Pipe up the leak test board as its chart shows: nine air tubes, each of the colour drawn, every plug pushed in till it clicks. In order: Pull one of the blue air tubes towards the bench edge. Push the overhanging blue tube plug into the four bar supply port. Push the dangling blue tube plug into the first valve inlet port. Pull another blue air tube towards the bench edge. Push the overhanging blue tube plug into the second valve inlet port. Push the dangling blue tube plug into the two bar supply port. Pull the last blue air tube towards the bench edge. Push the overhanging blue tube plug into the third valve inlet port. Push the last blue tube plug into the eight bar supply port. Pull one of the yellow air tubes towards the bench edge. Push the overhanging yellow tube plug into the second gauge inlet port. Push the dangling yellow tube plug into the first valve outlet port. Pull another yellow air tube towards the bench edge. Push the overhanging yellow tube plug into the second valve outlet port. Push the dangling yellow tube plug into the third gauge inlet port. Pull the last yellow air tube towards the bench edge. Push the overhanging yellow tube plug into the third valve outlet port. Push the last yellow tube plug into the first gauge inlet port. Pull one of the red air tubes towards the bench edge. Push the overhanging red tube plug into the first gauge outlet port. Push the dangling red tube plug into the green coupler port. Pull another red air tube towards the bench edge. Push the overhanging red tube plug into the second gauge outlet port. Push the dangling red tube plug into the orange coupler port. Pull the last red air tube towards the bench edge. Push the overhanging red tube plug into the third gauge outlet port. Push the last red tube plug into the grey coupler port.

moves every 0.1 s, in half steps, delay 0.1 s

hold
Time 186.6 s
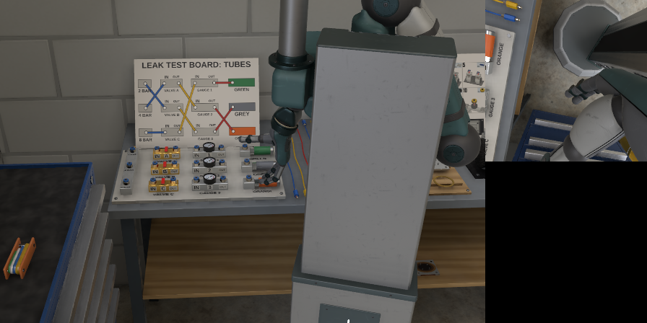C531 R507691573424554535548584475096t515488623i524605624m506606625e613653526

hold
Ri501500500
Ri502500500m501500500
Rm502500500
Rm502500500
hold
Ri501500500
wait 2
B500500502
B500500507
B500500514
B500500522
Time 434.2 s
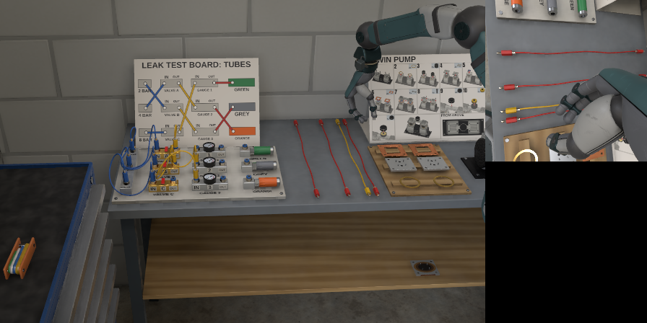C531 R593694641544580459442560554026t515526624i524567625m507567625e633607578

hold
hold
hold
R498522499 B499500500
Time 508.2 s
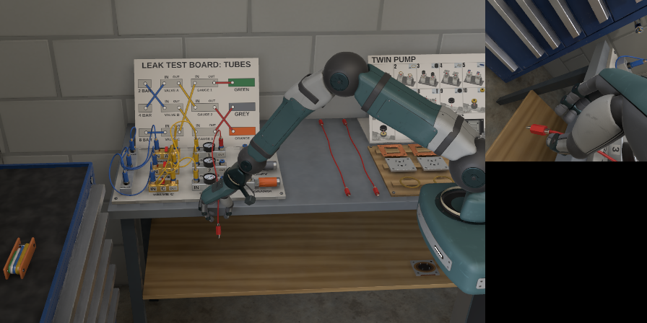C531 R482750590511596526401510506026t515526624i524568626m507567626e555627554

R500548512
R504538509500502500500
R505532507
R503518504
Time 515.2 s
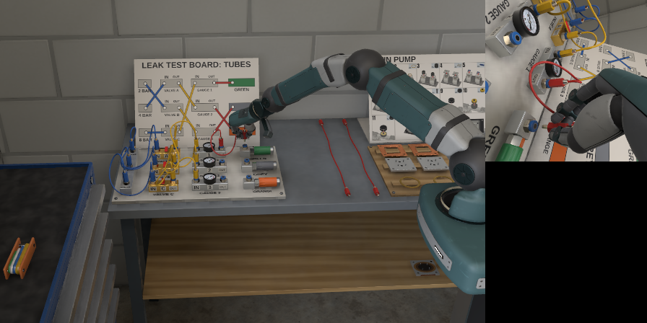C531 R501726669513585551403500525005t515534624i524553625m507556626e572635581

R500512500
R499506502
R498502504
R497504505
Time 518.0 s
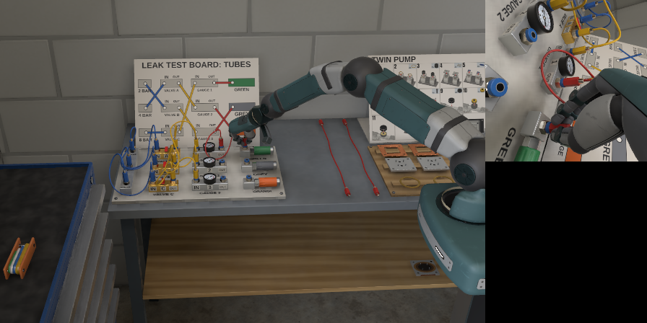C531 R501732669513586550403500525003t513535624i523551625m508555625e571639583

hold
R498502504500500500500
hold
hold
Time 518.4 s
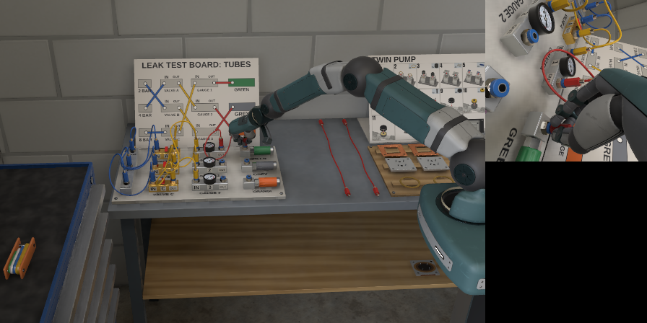C531 R501732669513586550403501525001t513535624i524548623m504556626e571639582

hold
R499502502
hold
Ri497493496m501483491
hold
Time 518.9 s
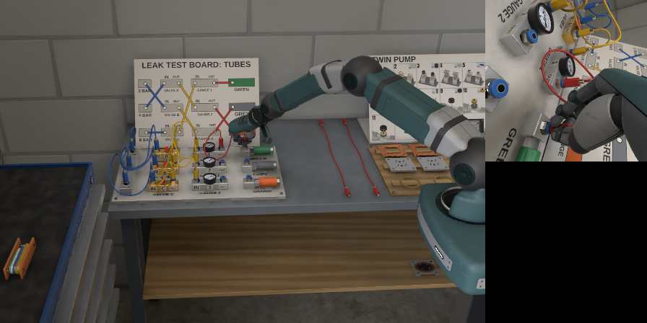C531 R501732669513586550403501525001t513536624i524548623m504556626e571638582

Rt504525490m502484491
Rt501511497i499496499m505494497
Rt499499500i500499500m502501500
R499502502t499497500i501501500m500503500
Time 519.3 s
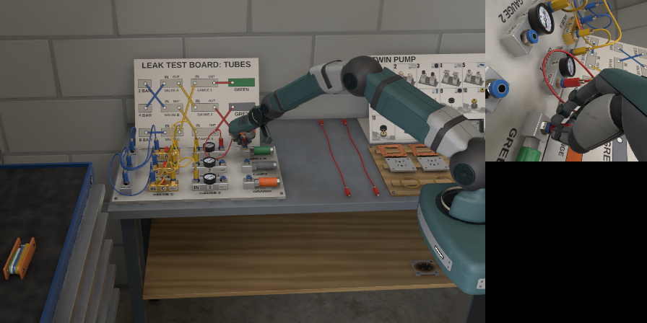C531 R501732669513586550403501525001t514536623i523549624m503556626e571638582

Rt498495500i501504500m499505500
Rt499494500i501513501m500507499
Rt501494500i501515501m502505499
Rt502498500i500511501
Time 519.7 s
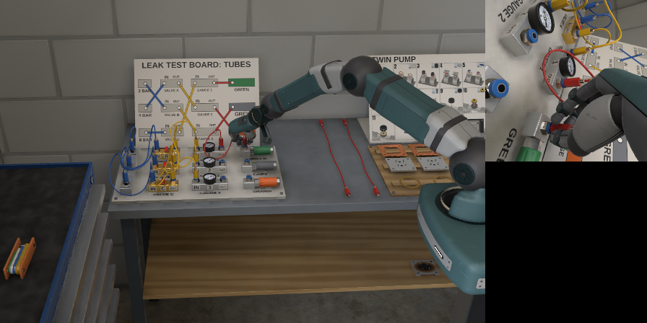C531 R500732669513586550403500525011t513531624i524553624m503561626e571638582

Rt502501501i499504501m503500500
hold
Rt500502500
Ri500499500
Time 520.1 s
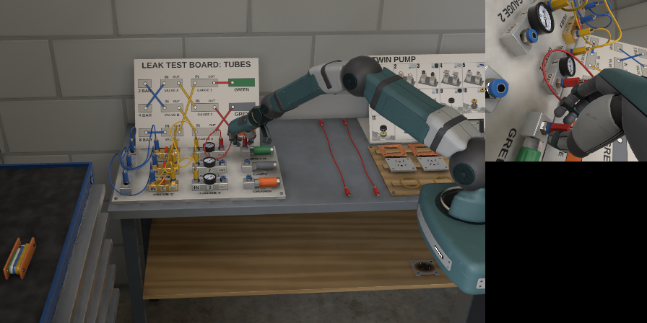C531 R500732669513586550403500525019t515529625i524564626m506563626e571638582

Rt500501500
Rt500498500i500502500m500502500
R501496498498500499500t500496500i500504500m500504500
R501490494t500496500i500504500
R498474487500498500500
R496460482
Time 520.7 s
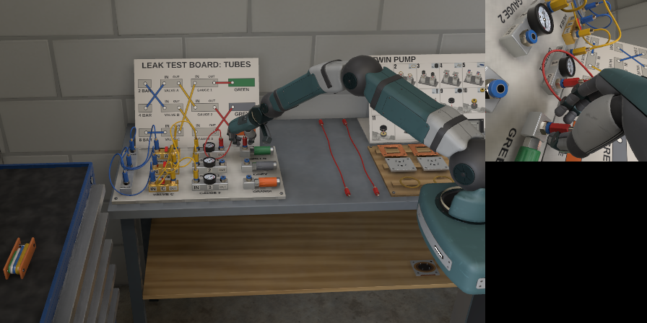C531 R501731669514586549403501525023t515528624i524566626m506566626e572638582

R495448481502498501500
R495442481500498500500
R500428475496498498500
R508414468492502498500
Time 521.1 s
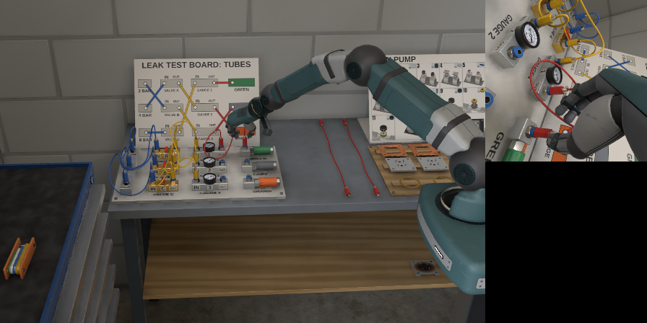C531 R499720665512586550403500523025t515527624i524567626m506567626e573626578

R530418466484508496500
R550438468475514491500
R563460473470518488500
R566474475468520487500
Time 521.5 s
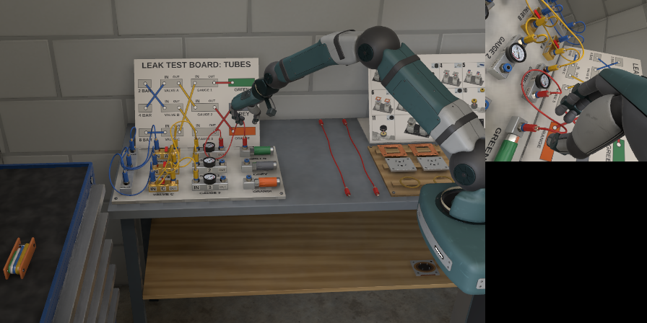C531 R507705657519591538404507529025t515527624i524567626m506567626e579614573

R568480476468522487500
R568484476468524487500
R569484479468524487500
R566486479471524486500
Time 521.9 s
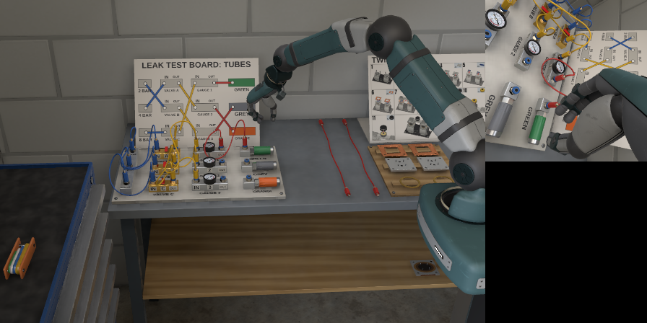C531 R520701651530594515411522540025t515527624i524567626m506567626e583609572

R566486479471524486500
R566486479471526486500
R566486479472526485500
R568486480474526485500
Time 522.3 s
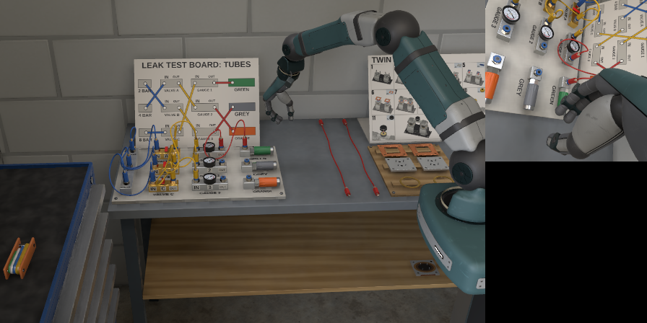C531 R534698646539591491422539548025t515527624i524567626m506567626e587607573

R566486479474526485500
R564488478474526485500
R553490483477522487500
R541492488482518490500
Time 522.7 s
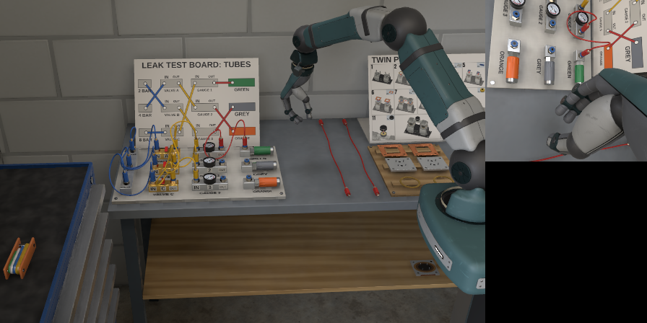C531 R547695640544584468435554553025t515527624i524567626m506567626e591606574

R524496493489510494500
hold
hold
hold
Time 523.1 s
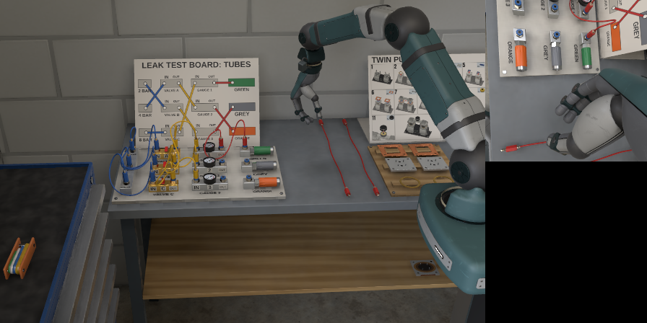C531 R551694639545580460440560553025t515527624i524567626m506567626e592607575

B498500500
B488500500
B472500500
B457500500
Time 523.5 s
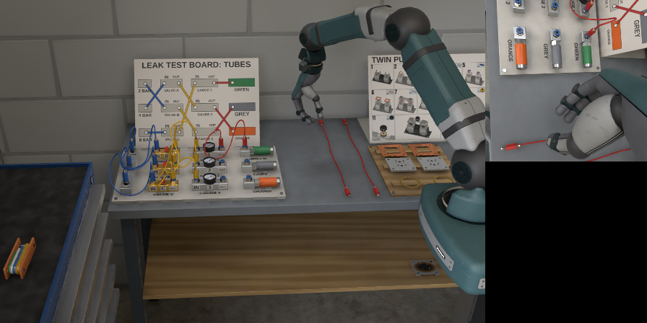C531 R555695639545580460440560553025t515527624i524567626m506567626e596607576

B448500500
B447500501
B454500501
B468500500
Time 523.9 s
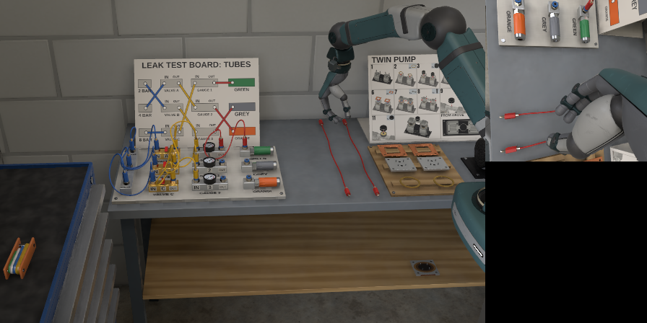C531 R575694640545580460440560553025t515527624i524567626m506567626e612607577

hold
hold
hold
hold
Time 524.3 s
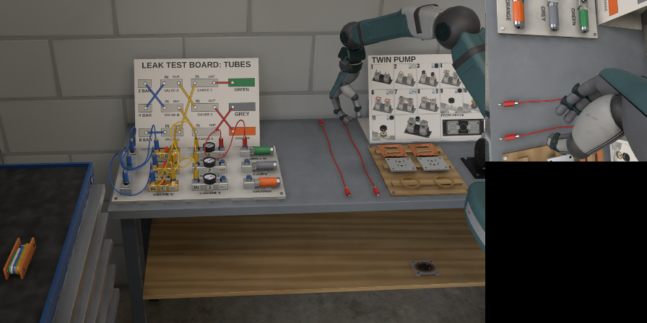C531 R580694641545580460440560553025t515527624i524567626m506567626e620607577

R504498500
hold
hold
hold
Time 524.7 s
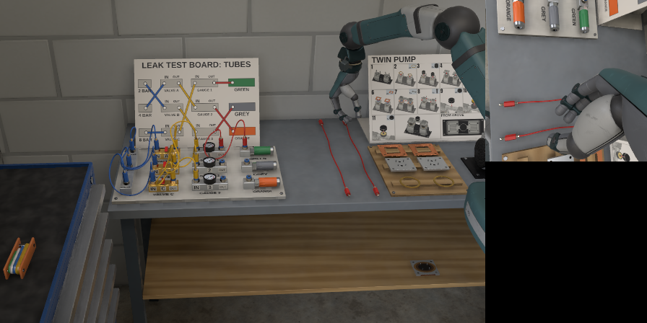C531 R580694641545580460440560553025t515527624i524567626m506567626e620607577

hold
R500522500
R501548498
R501578498
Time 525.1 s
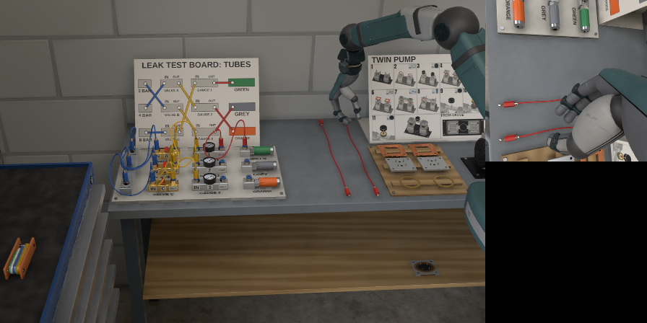C531 R580699641545580460440560553025t515527624i524567626m506567626e620608578

R501598498
R502612496
R501614498
R502614496
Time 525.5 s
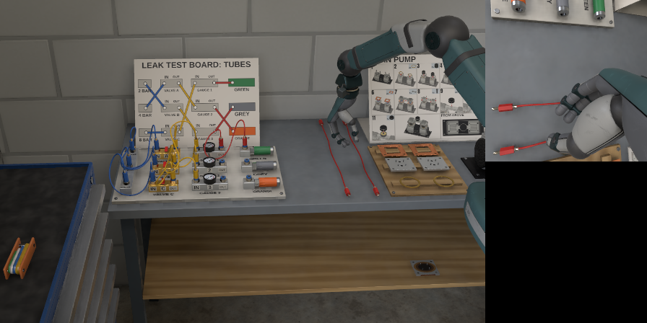C531 R580720640545580460440560553025t515527624i524567626m506567626e616616583

R500608496
R499584497
R500560500
R500542500
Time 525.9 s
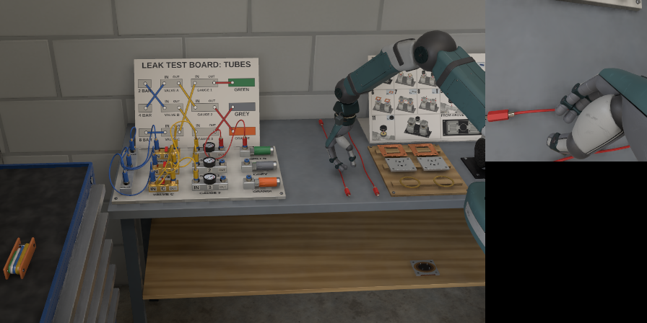C531 R580737640545580460440560553025t515527624i524567626m506567626e614624587

R502532496
R502518483
R502506467
R506504448m500502500
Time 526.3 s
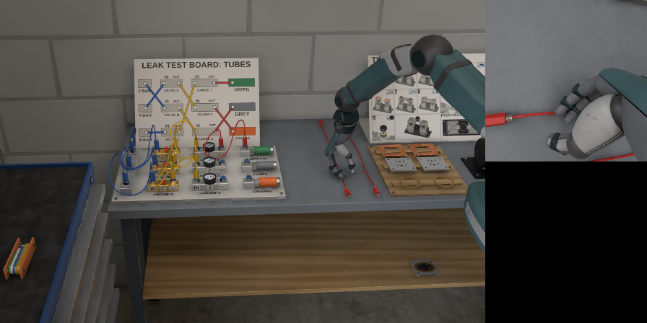C531 R580742638545580461440560553024t515527624i523566625m506566625e613627588

R505504437498502499500
R506504430i501502500
R506502430
R506502430i501503501m501503501
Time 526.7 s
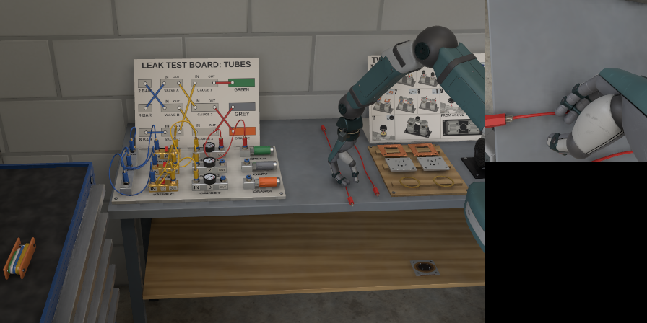C531 R581742625544581460440559554024t515527624i524566625m506566625e613619583

R505504432498498499500m501504501
R506504439
R505500450
R504486468i501503500
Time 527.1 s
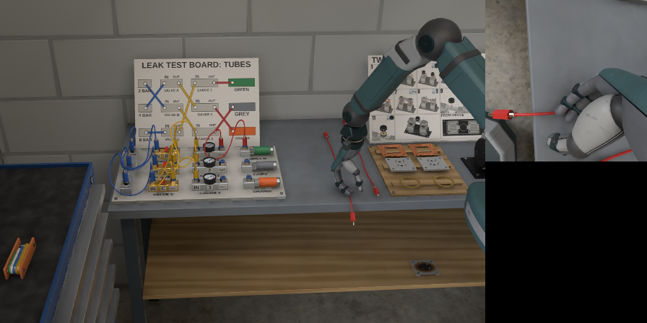C531 R582742613544581461440559554026t515527624i524567626m507567625e612613578

R502468485498498499500
R498454492504494502500i500501500m500500501
R494454490508488507500i500499500m500498500
R490470481513480509500
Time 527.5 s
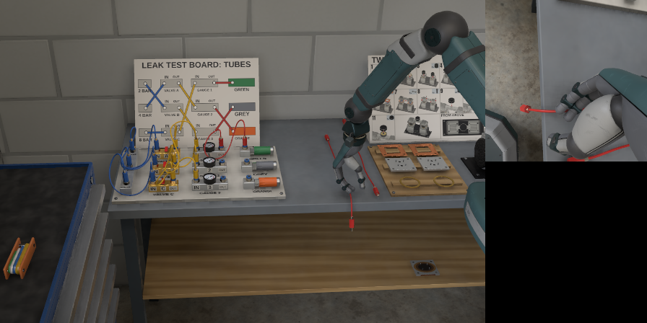C531 R582735611544582463438558553028t515527624i524569626m507569626e613609574

R488488477517474511500
R488500477520472513500
R488504477520472513500i499499500
R487506474521472512500
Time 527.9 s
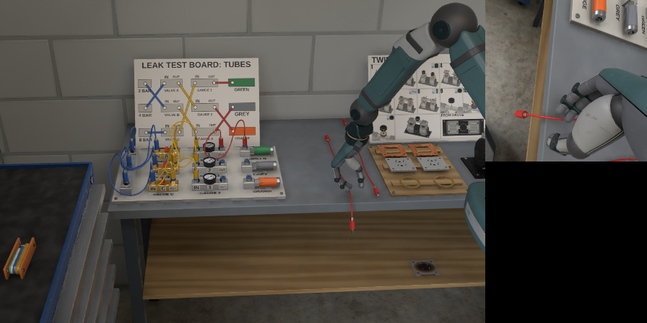C531 R579734607542590485423544546026t515526624i524568626m507567626e615601567

R487506474521472512500
R487506474523472513500
R488506475523474513500
R488506475523474513500
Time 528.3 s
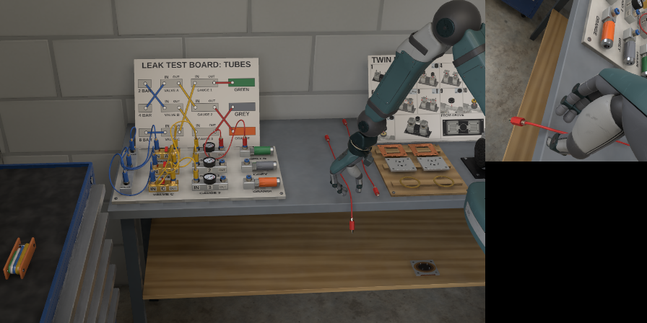C531 R577735603534594507411530535026t515526624i523567626m507567626e615599563

R488506477522476510500
R490506481518480508500
R494504485512486507500
R498502492507492504500
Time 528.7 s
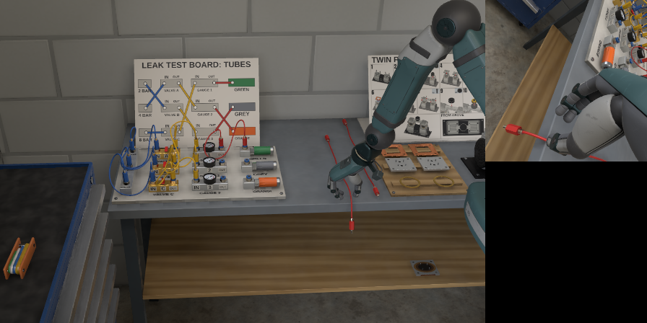C531 R575736600527594522406521526026t515526624i523567626m507567626e614598561

hold
R498500499
hold
hold
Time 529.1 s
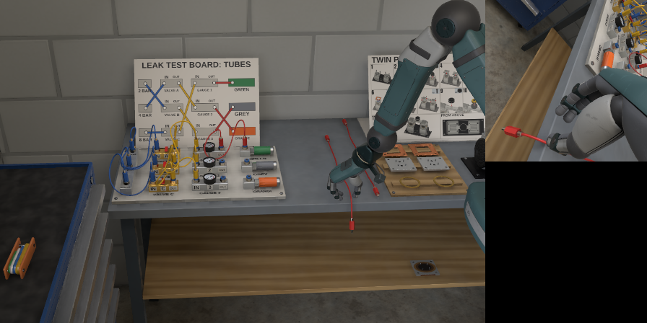C531 R574736600526593525405520524026t515526624i523567626m507567626e613598561

hold
R503516495
R504532489501498498500
R508554482501494498500
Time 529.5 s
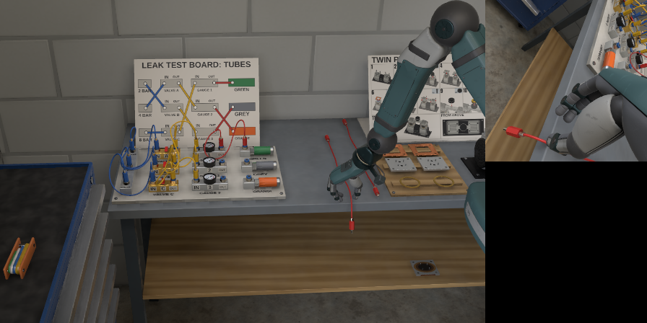C531 R575738599526593525405520524026t515526624i523567626m507567626e613599561

R511566481501494498500
R514570487
R514564499
R512552507500502500500
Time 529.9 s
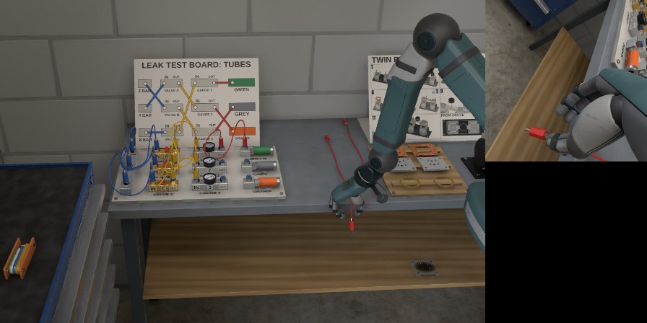C531 R577753596526593526405521522026t515526624i523567626m507567626e605610568

R511540509500504500500
R510532508
R510526508502502501500
R506516506
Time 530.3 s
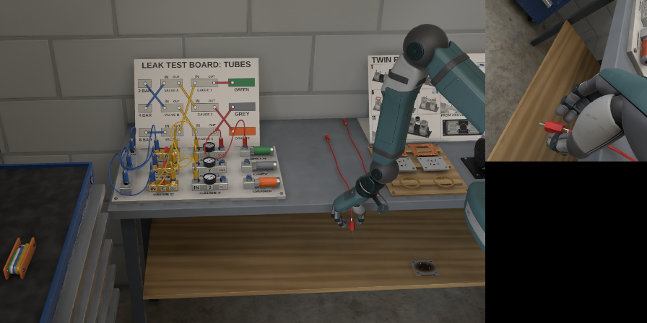C531 R579760598527593526405521524026t515526624i523567626m507567626e602617572

R501506503
hold
hold
R503500499501500503500
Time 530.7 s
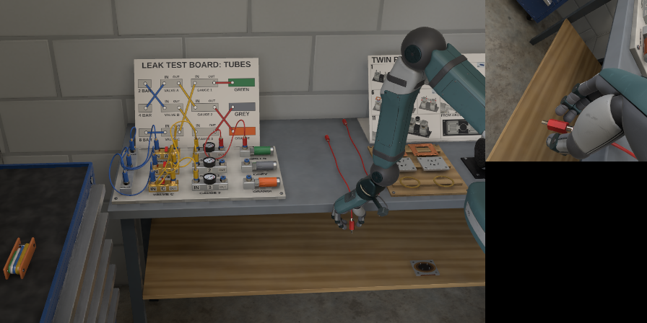C531 R579761598526593526405520524026t515526624i523567626m507567626e602617573

R503498499504500505500t500505500i500495500m499494500
hold
R500500500t500505500i500494500m500494500
Rt500504500i500494500m500494500
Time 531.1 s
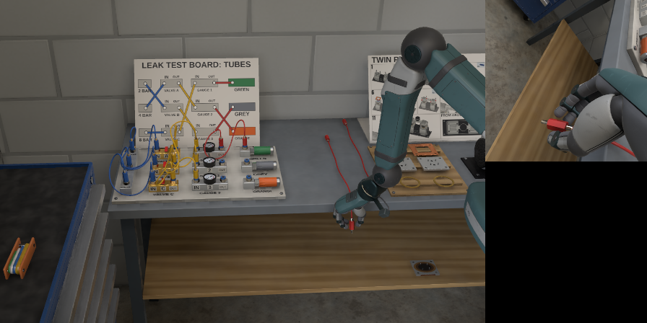C531 R580760598525593528405518524016t515531624i523562626m506562626e602618573

Rt500504500i500494500m500494500
Rt500504500i500494500m500494500
Rt501500500i500494500
Ri500493500m500499499
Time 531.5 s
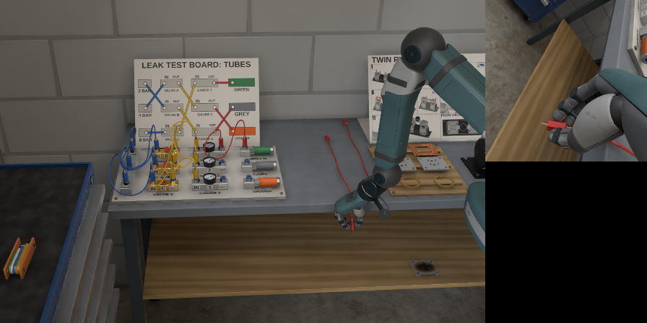C531 R580761598525593528405518524009t515533625i524557626m506557626e602618573

Rt500506498i500498499m500496498
Rt500513496i499497497m500495497
Rt501517495i499497497m499493497
Rt501515496
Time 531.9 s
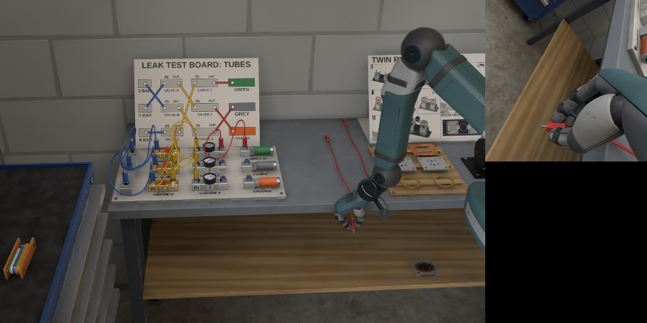C531 R580761598525593528405518524006t515534624i524554625m507556626e602618573

hold
Rt500512496m500492496
hold
R501498498
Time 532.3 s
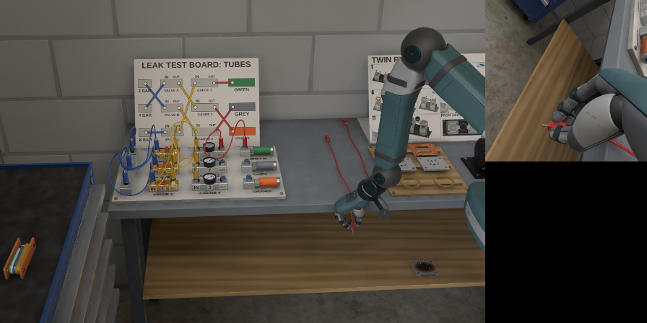C531 R580761598525593528405518524005t516536624i524554625m506557626e602618573

R501484487500498500500
R502468476500496500500
R503444470500496500500
R503424470498496499500
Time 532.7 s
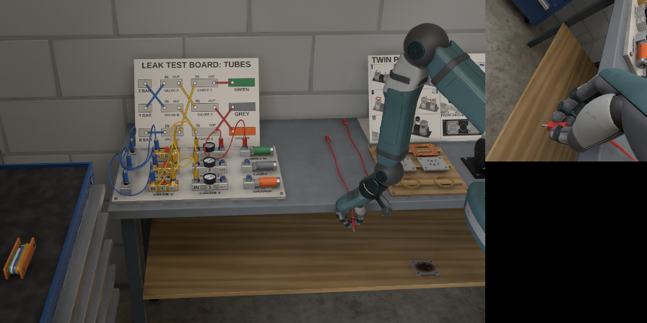C531 R580756595524593528404518523005t516535624i524554625m507557626e603615571

R502406476496496498500
R501396482495498497500
R501392489495500497500
R500390491495500497500
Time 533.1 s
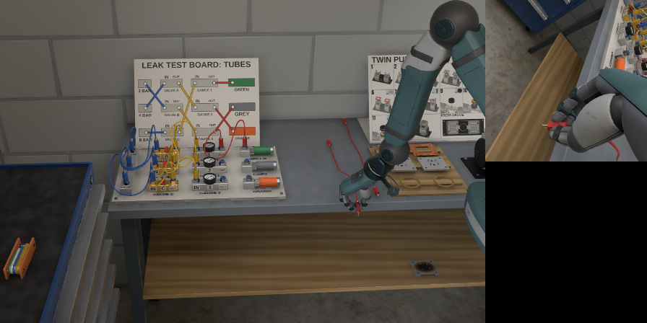C531 R580737590525593527404519520005t516535624i524554625m507557626e612599560

R499390493496500495500
R499390493494500494500
R498390492494500494500
R496390491494500494500
